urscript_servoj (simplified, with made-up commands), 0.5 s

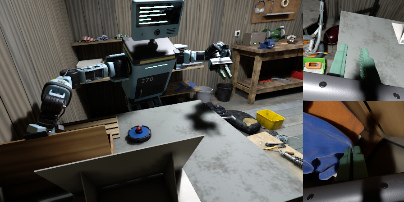R joints 132 69 -106 59 -113 66 -49, 570 -745 109, 28 -51 -82, 63 -54 55, 3. L joints 119 48 -72 114 -129 63 52, 633 163 264, 83 -29 -47, -33 -94 1, 22. Torso joints 359. Base. Camera 1261 -553 558, -83 38 -42, 44 89 -7
right: servoj([2.2974, 1.2077, -1.8501, 1.0346, -1.9759, 1.1559, -0.8632])
right: rq_move(249)
left: servoj([2.0831, 0.8442, -1.2555, 1.9898, -2.2592, 1.1067, 0.9160])
left: rq_move(204)
set_torso([0.359])
set_base([0.000, 0.000, 0.0000])

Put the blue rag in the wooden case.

right: servoj([2.2311, 1.1394, -1.8361, 0.8600, -1.9053, 1.0518, -1.0070])
right: rq_move(255)
set_base([0.000, 0.000, 0.0001])
